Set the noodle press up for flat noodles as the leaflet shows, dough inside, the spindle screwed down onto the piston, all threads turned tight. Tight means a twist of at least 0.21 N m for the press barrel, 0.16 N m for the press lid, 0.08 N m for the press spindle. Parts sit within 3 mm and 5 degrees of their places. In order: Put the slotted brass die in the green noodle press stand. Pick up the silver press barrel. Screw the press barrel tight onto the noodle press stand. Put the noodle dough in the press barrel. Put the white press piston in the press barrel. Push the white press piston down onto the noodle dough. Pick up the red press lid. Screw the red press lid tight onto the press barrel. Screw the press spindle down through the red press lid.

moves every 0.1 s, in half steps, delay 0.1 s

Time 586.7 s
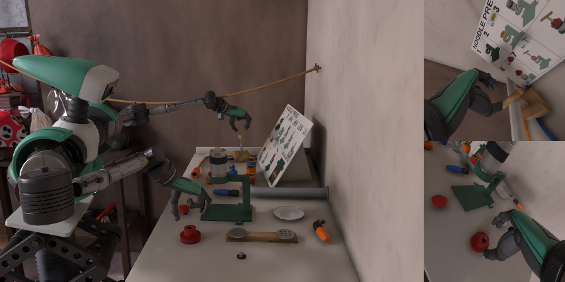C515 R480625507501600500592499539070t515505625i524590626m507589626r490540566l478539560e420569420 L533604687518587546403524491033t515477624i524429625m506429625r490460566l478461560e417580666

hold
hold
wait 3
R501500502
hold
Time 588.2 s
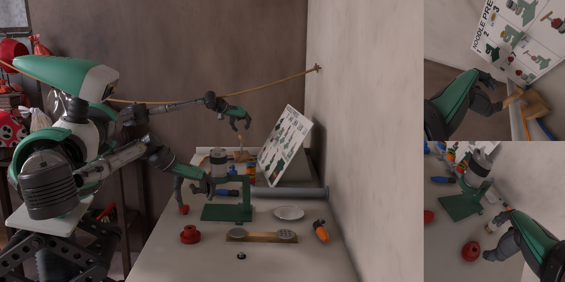C515 R488606508519598505596481520072t515504625i524590626m507590626r490540566l478539560e421564422 L533604687518587546403524491033t515477624i524429625m506429625r490460566l478461560e417580666

R568398519524558469500e560444546
R570398527527562485500e578432570
R564402545529566497500e588422598
R554412567528568508500e589422621
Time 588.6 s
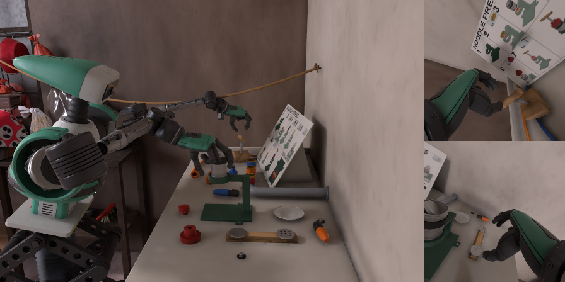C515 R503584515536593509590468470072t515504625i524590626m507590626r490540566l478539560e437550436 L533604687518587546403524491033t515477624i524429625m506429625r490460566l478461560e417580666

R536434590521566524500e586428652
R518458605512560539500e573442671
R500488612501552544500e547448683
R491512604492544543500e519458678
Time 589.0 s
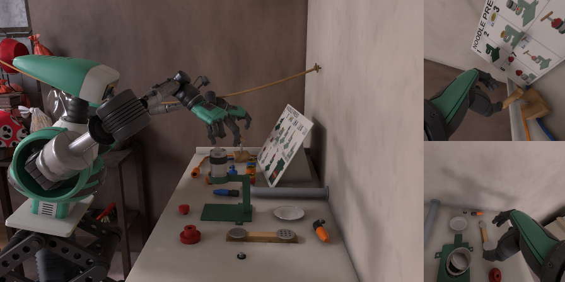C515 R506575536514599505571494430072t515504625i524590626m507590626r490540566l478539560e451537471 L533604687518587546403524491033t515477624i524429625m506429625r490460566l478461560e417580666

R491524570492530528500e507482623
R495528531496516514500e502498558
R498520504e500500518
hold
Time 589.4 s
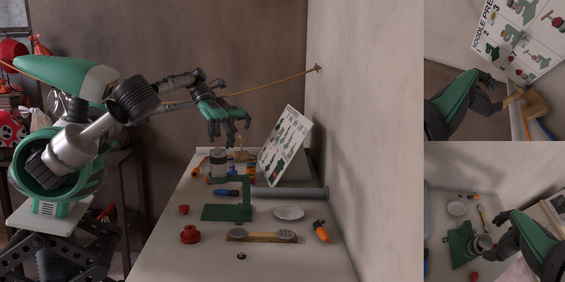C515 R504580546500600500560500420072t515504625i524590626m507590626r490540566l478539560e452534489 L533604687518587546403524491033t515477624i524429625m506429625r490460566l478461560e417580666

hold
hold
R500500500
R502504499
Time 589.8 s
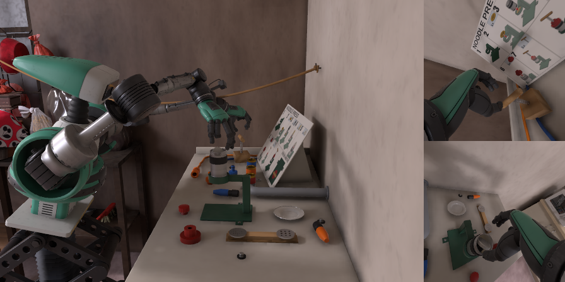C515 R504580546500600500561500420072t515504625i524590626m507590626r490540566l478539560e452534489 L533604687518587546403524491033t515477624i524429625m506429625r490460566l478461560e417580666

R500510497
R500512497
R502510499
R502510499
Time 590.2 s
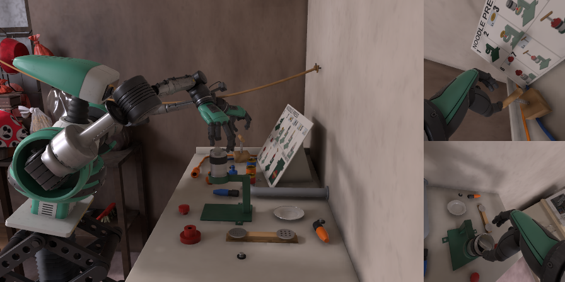C515 R504582545500600500561500420072t515504625i524590626m507590626r490540566l478539560e452535488 L533604687518587546403524491033t515477624i524429625m506429625r490460566l478461560e417580666

R500510497
R502506496
R503502495
R505500493
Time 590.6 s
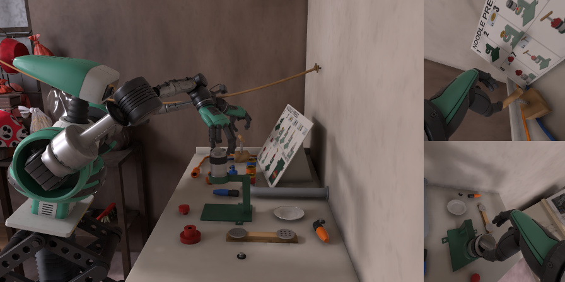C515 R505584545500600500561500421072t515504625i524590626m507590626r490540566l478539560e453536488 L533604687518587546403524491033t515477624i524429625m506429625r490460566l478461560e417580666

R505498493
R506496492
R505496490
R505496490
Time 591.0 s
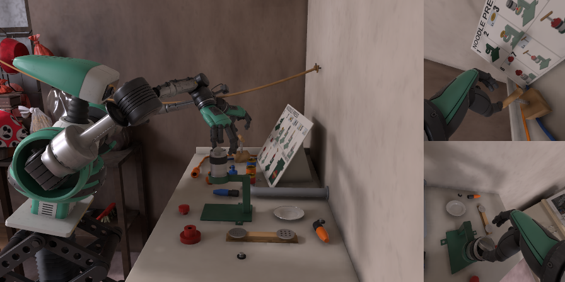C515 R506584543500600500561500421074t515502624i524590626m507590626r490540566l478539560e453536486 L533604687518587546403524491033t515477624i524429625m506429625r490460566l478461560e417580666

R505496490
R507496489t500503500
R509498489
R508502491t501504500
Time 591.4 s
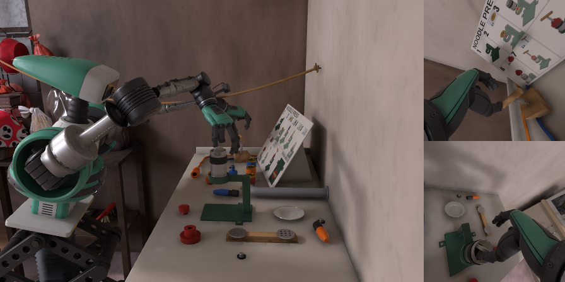C515 R508583541500600500561500420073t515503624i524590626m507590626r490540566l478539560e453536485 L533604687518587546403524491033t515477624i524429625m506429625r490460566l478461560e417580666

R506502492t500501500
R505502493
R505504493
R503506495
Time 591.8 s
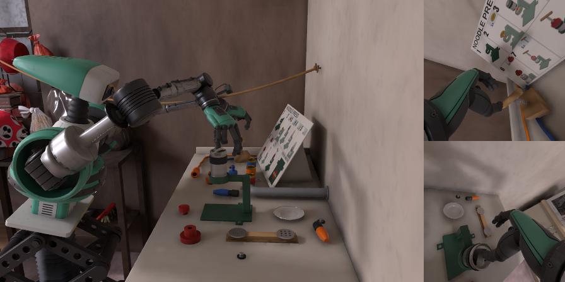C515 R509584539500600500561500420072t515504624i524590626m507590626r490540566l478539560e453537484 L533604687518587546403524491033t515477624i524429625m506429625r490460566l478461560e417580666

R503506495
R502506496
hold
Rt500499500
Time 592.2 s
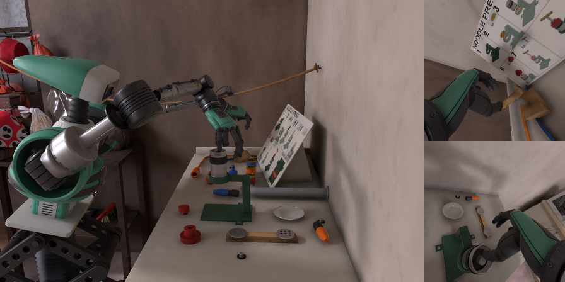C515 R510585539500600500561500420071t515504624i524590626m507590626r490540566l478539560e454537483 L533604687518587546403524491033t515477624i524429625m506429625r490460566l478461560e417580666

hold
hold
R500494500t500498500
R500488497
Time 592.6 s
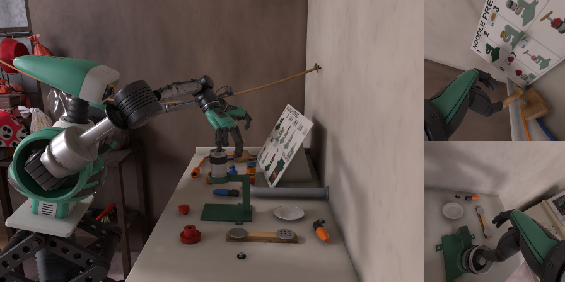C515 R510585539500600500561500420072t515504624i524590626m507590626r490540566l478539560e454537483 L533604687518587546403524491033t515477624i524429625m506429625r490460566l478461560e417580666

R502476496t500499500
R502470496
R502478499
hold
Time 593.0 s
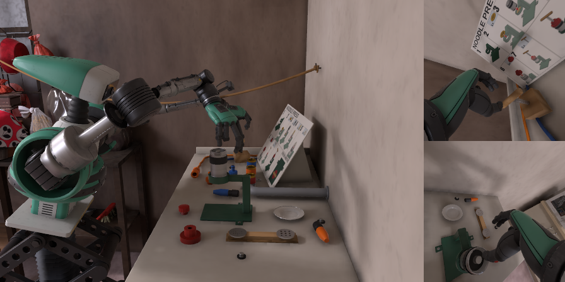C515 R510580538500600501561500420073t515503624i524590626m507590626r490540566l478539560e453536484 L533604687518587546403524491033t515477624i524429625m506429625r490460566l478461560e417580666

hold
R499500498
R499498496
R499494483500498494500e491490476
R497494463503496485500e482486447
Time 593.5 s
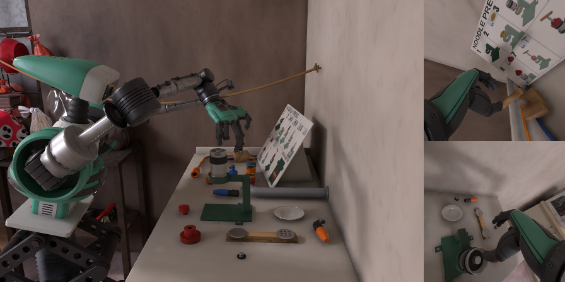C515 R510579537501600500561500421073t515503624i524590626m507590626r490540566l478539560e452535482 L533604687518587546403524491033t515477624i524429625m506429625r490460566l478461560e417580666

R491504437509490467500e470488402
R487520417511484451500
R476542416509480445500
R462572427502476443500
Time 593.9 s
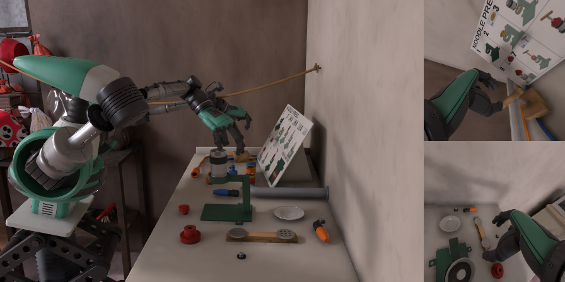C515 R510582523529595508565486426073t515503624i524590626m507590626r490540566l478539560e444535456 L533604687518587546403524491033t515477624i524429625m506429625r490460566l478461560e417580666

R448592444494470455500e462538412
R437600459485466482500e472546429
R432598469478466511500e480556439
R430592476474468540500
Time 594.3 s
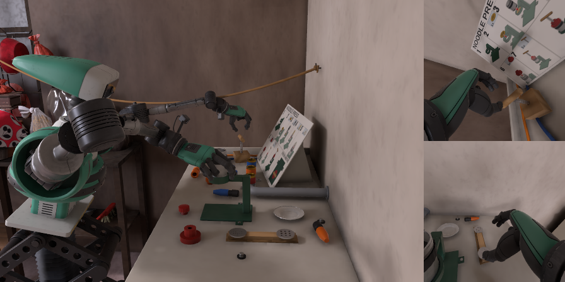C515 R500602511549587511575465444073t515503624i524590626m507590626r490540566l478539560e437546439 L533604687518587546403524491033t515477624i524429625m506429625r490460566l478461560e417580666

R428582482474470556500
R427576488478472561500
R441564495486478551500
R467548499493488529500e506508500
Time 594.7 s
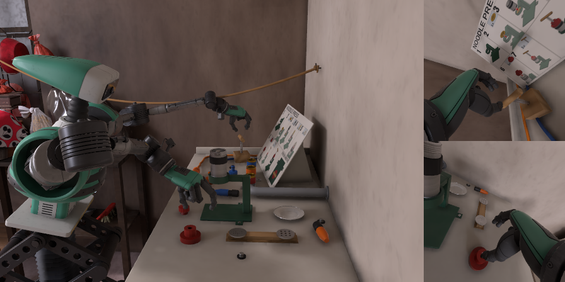C515 R483620507510600502594491467073t515503624i524590626m507590626r490540566l478539560e435551434 L533604687518587546403524491033t515477624i524429625m506429625r490460566l478461560e417580666

R489532499498496513500e508502506
hold
hold
R500498500500500500500
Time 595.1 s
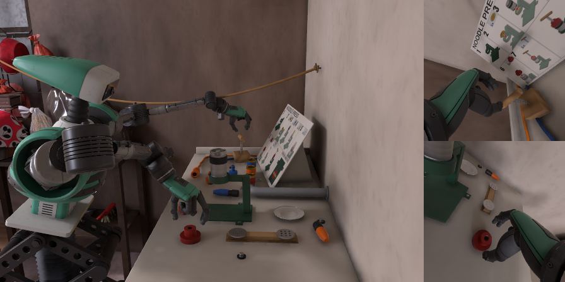C515 R480626507500600500595500470073t515503624i524590626m507590626r490540566l478539560e436551435 L533604687518587546403524491033t515477624i524429625m506429625r490460566l478461560e417580666

hold
R500508500
R500522500
R500536500t500502500i500501500m500499500
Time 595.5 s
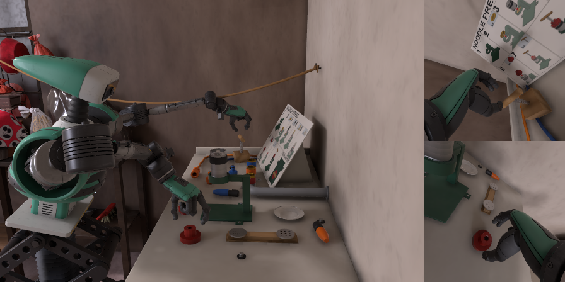C515 R480626507500600500595500470073t515503624i524590626m507590626r490540566l478539560e436551435 L533604687518587546403524491033t515477624i524429625m506429625r490460566l478461560e417580666

R500546500t500507501i500498500m500497500r500500499l501500499e518532500
R500546500t500502500i500499500m500498500r500501500l501500500e518538500
R499538498t500503500m500498500r500501500
R499526498t500509499i500497500m500495499r500500498l500501499
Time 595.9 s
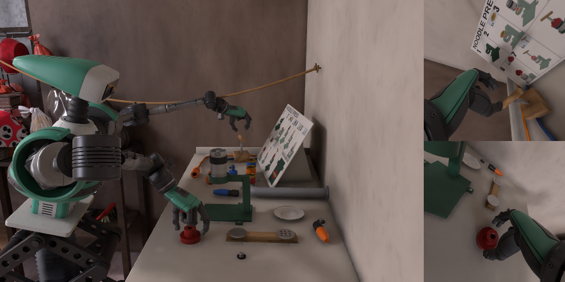C515 R480637507500600500595500470067t515507625i524590626m507588626r490540566l479539559e441558436 L533604687518587546403524491033t515477624i524429625m506429625r490460566l478461560e417580666

R500512500t500503500i500496500m500495500r500499500l500500501e505512496
R498506501t500498500i500491500m500491500l500500501e500512494
Ri500489500m500500501r500500501
Rt500507500i499500500m500499500l500500499
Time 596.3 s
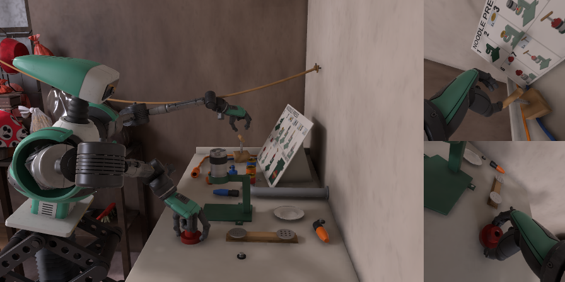C515 R480639507500600500595500470060t515508624i524583626m506582626r490540566l479539560e441560436 L533604687518587546403524491033t515477624i524429625m506429625r490460566l478461560e417580666

Rt501521498i499500499m500495498r500501498l500500497
Rt502530495i499496499m500489497r500500497l501500497
R500490500t502525496i500491499r500500497l501501497
R500474500t501524496i499486499m499483497r500500497l501501497
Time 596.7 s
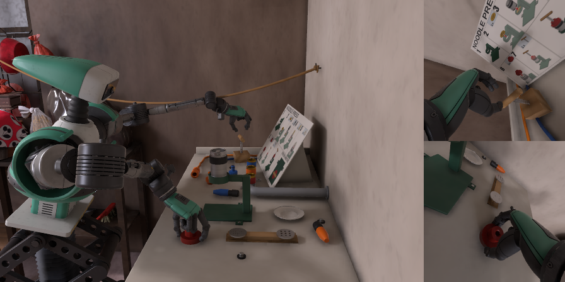C515 R480639507500600500595500470056t516514624i524585625m507584625r490540564l479539557e441560436 L533604687518587546403524491033t515477624i524429625m506429625r490460566l478461560e417580666

R501446502500496500500r500500497
R505414503500490500500i499487499r500500497l500500498
R509390508500484500500t501525495i499488499m500485497r500500497l500500498e462464483
R512378514500476500500e461460488
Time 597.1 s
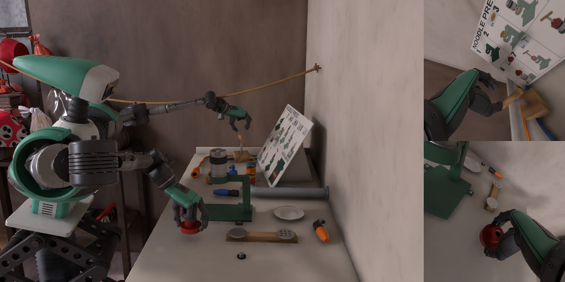C515 R481625507500600500597500475056t515513624i524583625m506583625r490540560l479540554e435555432 L533604687518587546403524491033t515477624i524429625m506429625r490460566l478461560e417580666

R515376521500470500500t501526495i499489499r500501497l500501498e468466493
R516378528500464500500e476470497
R520380536500458500500e490474506
R523382543499454498500r500501499l500501499e500470516
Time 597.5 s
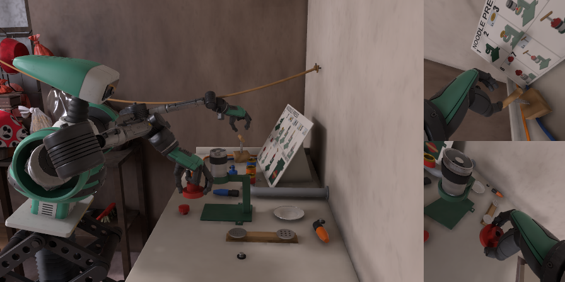C515 R483602512500600500600500495056t515513624i524583625m506583625r490541557l478541552e430549431 L533604687518587546403524491033t515477624i524429625m506429625r490460566l478461560e417580666

R525392555499452498500e513468528
R530400566500450500500e528470539
R537418581500448500500t500526495r499501499e542474553
R546442595502450499500e554478567
